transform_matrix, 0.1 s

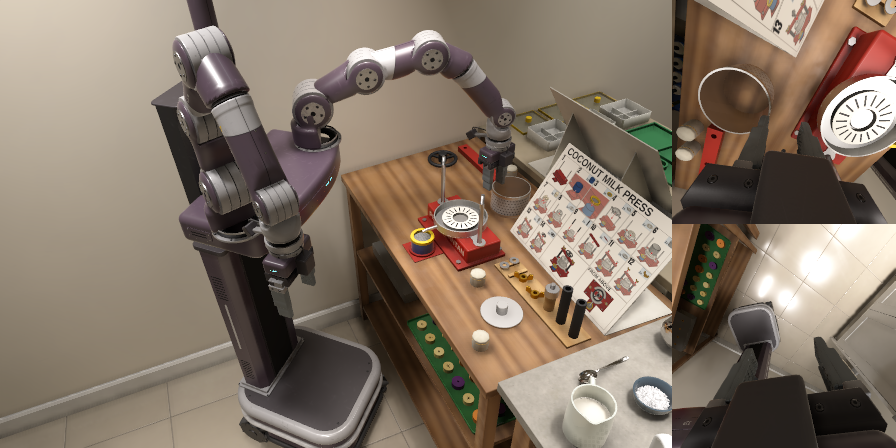R 282 -319 1084, 1 0 -100, -1 -100 0, 78. L 493 431 892, -1 -1 -100, -52 -86 1, 40. Base. Camera 741 -895 1831, -40 67 -63, 89 44 -11
right matrix: 1.000 -0.006 0.009 0.282 -0.006 -1.000 0.002 -0.319 0.009 -0.002 -1.000 1.084; gripper: 0.078
left matrix: 0.857 -0.515 -0.006 0.493 -0.515 -0.857 -0.012 0.431 0.001 0.013 -1.000 0.892; gripper: 0.040
base: 0.000 0.000 0.000

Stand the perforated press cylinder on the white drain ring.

right matrix: 1.000 -0.006 0.008 0.282 -0.006 -1.000 0.001 -0.319 0.008 -0.001 -1.000 1.084
left matrix: 0.819 -0.574 0.005 0.502 -0.574 -0.819 0.002 0.453 0.003 -0.005 -1.000 0.885
